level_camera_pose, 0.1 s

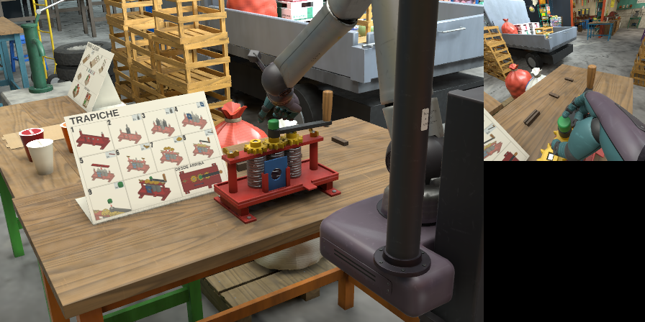R 51 461 1458, -44 76 48, 72 -3 69, 26, tips 15 18 124, 15 75 125, 6 43 74, -10 41 66, -22 39 60. Base. Camera 707, -2 37 93, 100 5 0
R513615615456576548572497569026t500500500i500500500m500500500r500500500l500500500 B500500500

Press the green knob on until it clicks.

R512617614456576548572498569026
